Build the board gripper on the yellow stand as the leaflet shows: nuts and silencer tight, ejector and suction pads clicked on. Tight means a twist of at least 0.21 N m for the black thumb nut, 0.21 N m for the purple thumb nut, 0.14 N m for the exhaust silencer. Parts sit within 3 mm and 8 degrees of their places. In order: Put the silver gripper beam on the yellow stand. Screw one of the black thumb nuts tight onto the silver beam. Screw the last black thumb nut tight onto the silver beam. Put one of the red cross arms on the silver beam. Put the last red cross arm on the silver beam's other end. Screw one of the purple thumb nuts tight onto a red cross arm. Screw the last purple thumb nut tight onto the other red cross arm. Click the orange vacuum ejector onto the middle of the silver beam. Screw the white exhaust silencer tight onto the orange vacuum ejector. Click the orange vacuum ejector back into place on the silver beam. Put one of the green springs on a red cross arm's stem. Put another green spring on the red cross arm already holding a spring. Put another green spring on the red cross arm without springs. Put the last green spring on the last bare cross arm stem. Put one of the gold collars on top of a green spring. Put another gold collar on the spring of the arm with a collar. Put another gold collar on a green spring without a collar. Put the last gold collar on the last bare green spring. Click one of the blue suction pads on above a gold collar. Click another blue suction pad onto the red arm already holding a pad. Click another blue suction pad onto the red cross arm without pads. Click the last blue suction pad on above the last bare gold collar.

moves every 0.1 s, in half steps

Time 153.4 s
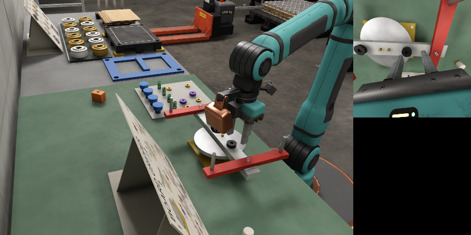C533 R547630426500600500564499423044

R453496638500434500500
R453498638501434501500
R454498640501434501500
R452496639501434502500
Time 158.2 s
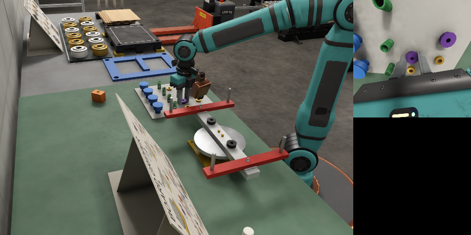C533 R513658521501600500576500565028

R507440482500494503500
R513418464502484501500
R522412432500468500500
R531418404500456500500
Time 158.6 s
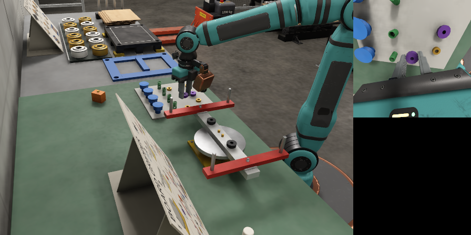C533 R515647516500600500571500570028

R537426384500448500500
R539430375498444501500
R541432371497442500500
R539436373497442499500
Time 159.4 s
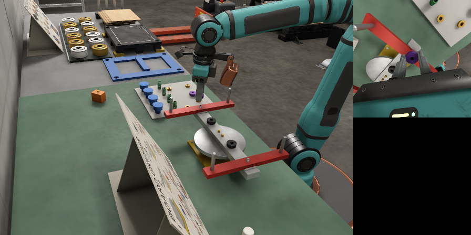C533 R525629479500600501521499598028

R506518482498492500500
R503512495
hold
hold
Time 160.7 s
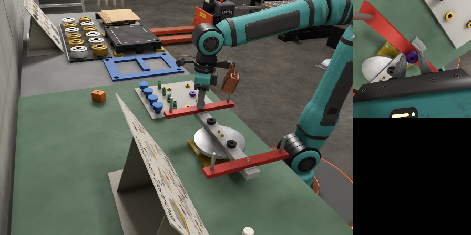C533 R526635477500600500518500598028

R502502500500544500500
R502502500500590500500
R502502500500626500500
R502502499500640500500
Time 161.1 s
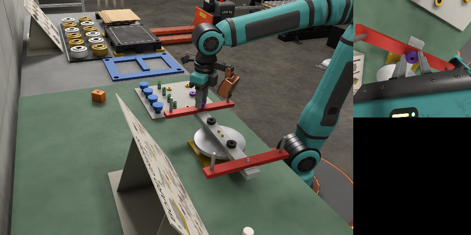C533 R526635477500600500560500580028

R502502499500644500500
R501502499500646500500
R501502498500646500500
R503502499500648500500
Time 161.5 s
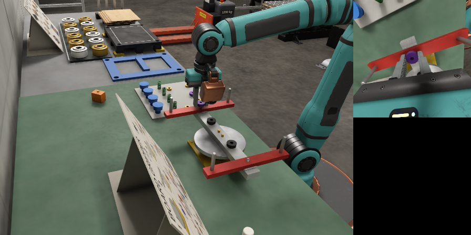C533 R526635477500600500599500513028

R502502499500648500500
R502502500500648500500
R502502500500646500500
R502502499500646500500
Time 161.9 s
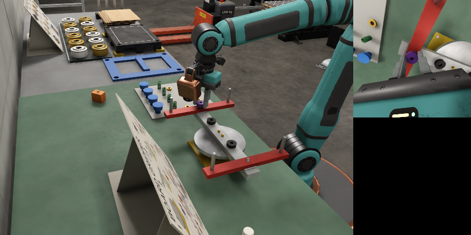C533 R526635477500600500577500437028

R502502499500646500500
R503502500500648500500
R503502499500648500500
R503502499500646500500
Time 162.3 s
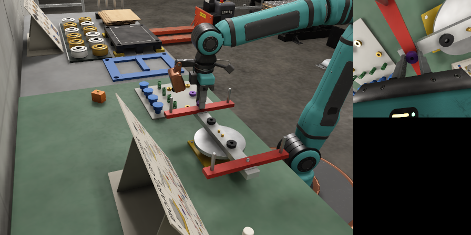C533 R526635477500600500507500400028

R502502500500646500500
R502502500500646500500
R502502500500648500500
R502502499500648500500
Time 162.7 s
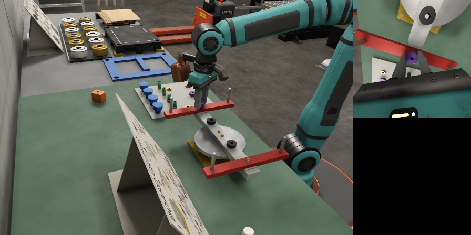C533 R526635477500600500433500426028

R503502500500646500500
R503502500500646500500
R503502499500646500500
R503502499500648500500
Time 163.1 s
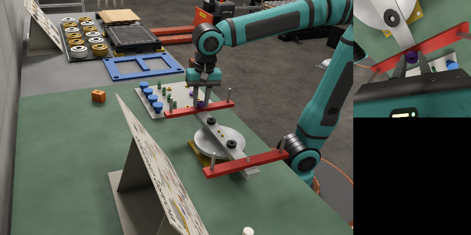C533 R526635477500600500400500497028

R504502499500648500500
R504502500500648500500
R504502499499646498500
R504502498499638498500
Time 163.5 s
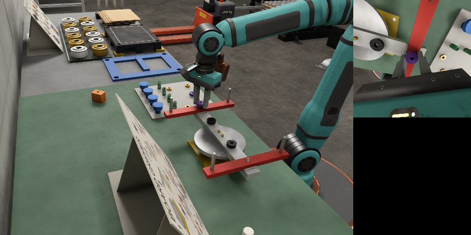C533 R526635477500600500429500571028

R502502499499602498500
R503502500
hold
hold
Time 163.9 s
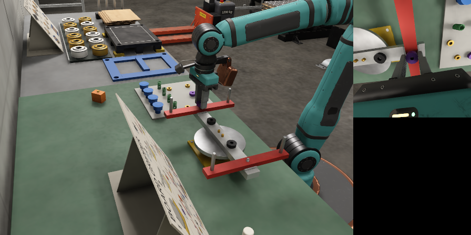C533 R526635477500600500457500590028

R503502499
R503502499500502500500
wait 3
R503502499500500500510
hold
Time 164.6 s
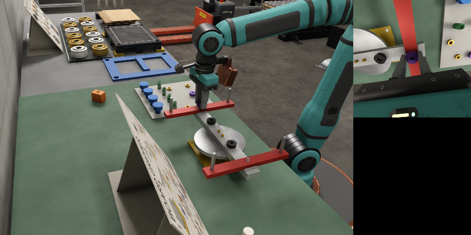C533 R526635477500600500458500591034

hold
hold
R502498501500476500500
R502498501500432500500
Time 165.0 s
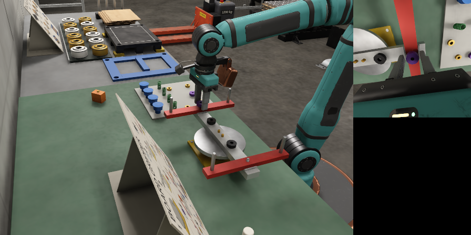C533 R526636477500600500456500590038

R502498501500390500500
R502496501500366500500
R500496500500356500500
R502496499500354500500
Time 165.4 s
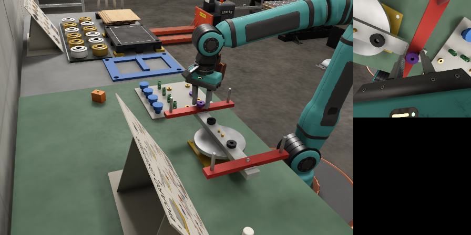C533 R526636477500600500410500544038

R502498499500354500500
R502498500500354500500
R502498500500352500500
R502496500500352500500
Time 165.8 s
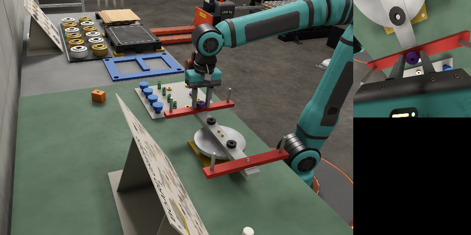C533 R526636477500600500407501464038

R502496501499352502500
R502496501499352502500
R501498501499352501500
R501498502500352500500
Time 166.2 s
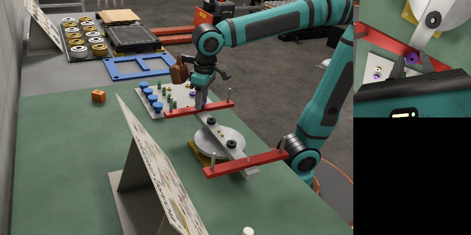C533 R526635477500600500463500407038

R502498499500352500500
R502498500500354500500
R502498500500354500500
R502498500500354500500
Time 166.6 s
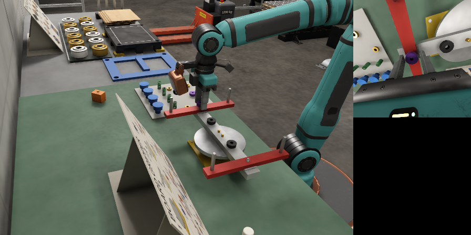C533 R526636477500600500543500410038

R502498501500352500500
R502498501500352500500
R501498502500352500500
R501498502500352500500
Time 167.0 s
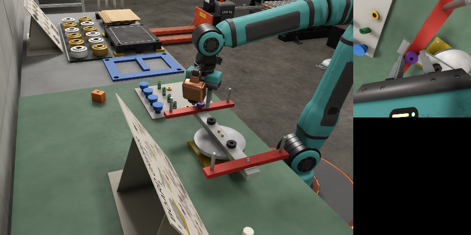C533 R526636477500600500592500460038

R502498499499352498500
R502498500500352498500
R502498500500352500500
R502498501500354500500
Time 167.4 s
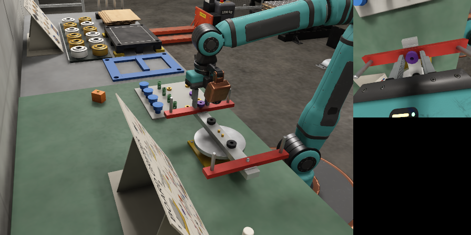C533 R526636477500600500587500550038

R502498501500354500500
R501498501500352500500
R500498500500376500500
R502498499500420500500
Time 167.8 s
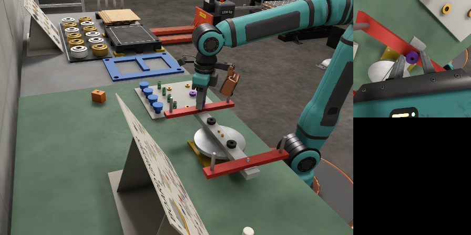C533 R526636477500600500525500597038

hold
hold
R502498502500498500482
hold
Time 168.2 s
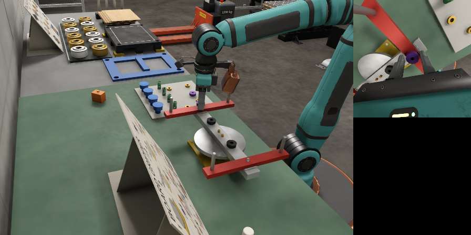C533 R526636477500600500509500600032

R502498500500500500500
hold
R502498500500524500500
R502498500500568500500
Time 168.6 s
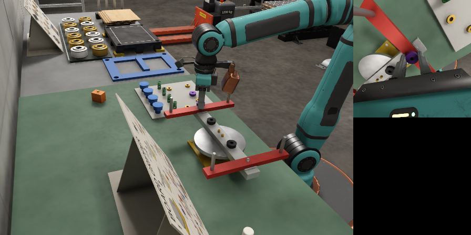C533 R526636477500600500515500599028

R502498500500610500500
R502498500500634500500
R502498499500644500500
R502498499500646500500
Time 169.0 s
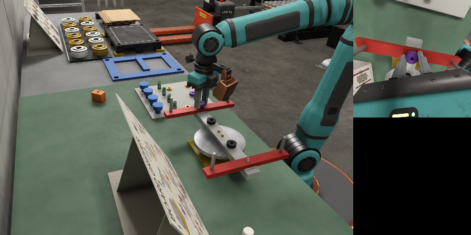C533 R526636477500600500577500564028

R503498500500648500500
R502498501500648500500
R502498501500648500500
R502498500500648500500
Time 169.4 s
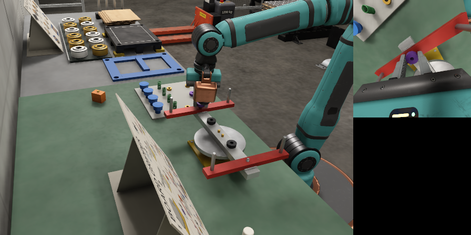C533 R526636477500600500599500488028

R502498500500648500500
R502498500500648500500
R503498501500646500500
R503498500500646500500
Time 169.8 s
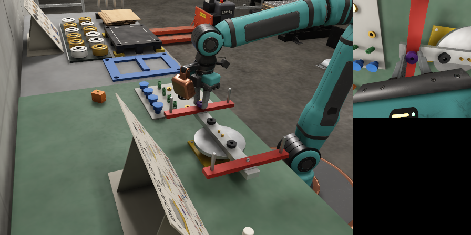C533 R526636477500600500559500419028

R503498500500648500500
R504498500500648500500
R504498499500648500500
R504498498500648500500
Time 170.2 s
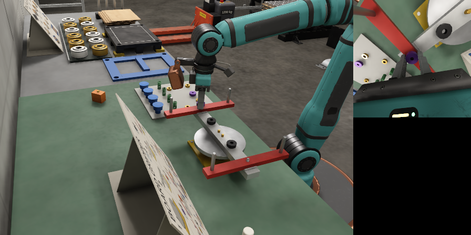C533 R526636477500600500480500402028

R504498500500648500500
R504498499500648500500
R504498498500648500500
R504498499500648500500
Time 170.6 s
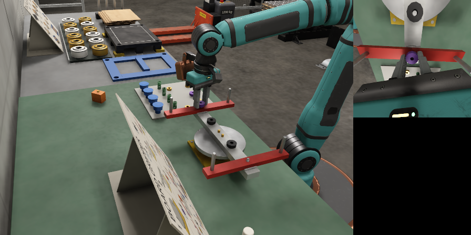C533 R526636477500600500415500448028

R504498498500648500500
R504498497500646500500
R502498499500646500500
R502498498500648500500
